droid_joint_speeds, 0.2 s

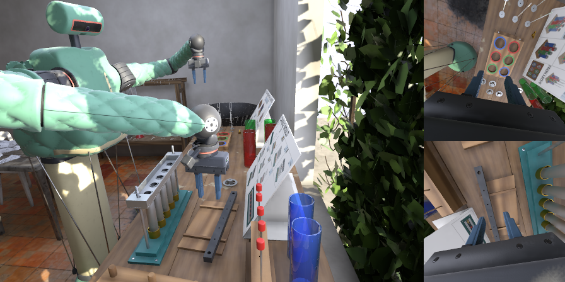R joints 104 59 -116 106 -87 74 -45, 742 -374 143, -1 0 -100, -100 0 1, 40. L joints 121 88 -99 136 -74 104 -30, 465 433 373, 0 0 -100, 99 17 0, 46. Torso joints 742. Camera 946 -962 510, -28 90 -32, 96 27 -7

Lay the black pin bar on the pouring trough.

[-0.12, -0.10, -0.07, -0.19, -0.03, -0.16, -0.01, 0.64, 0.00, 0.00, 0.00, 0.01, 0.00, 0.00, 0.00, 0.58, 0.000]
